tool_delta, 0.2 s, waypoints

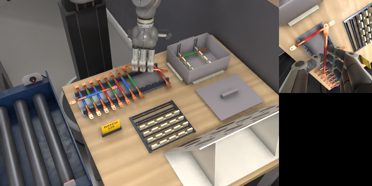R 11 782 830, -3 97 -22, -12 -22 -97, 4, tips 0 -15 175, 30 12 179, 0 12 178, -30 12 178. Base. Camera 1714, -1 75 66, 100 1 0

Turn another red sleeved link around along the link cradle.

R504498497499508465496t500514494i500491497m500492497r500492497 B501500500
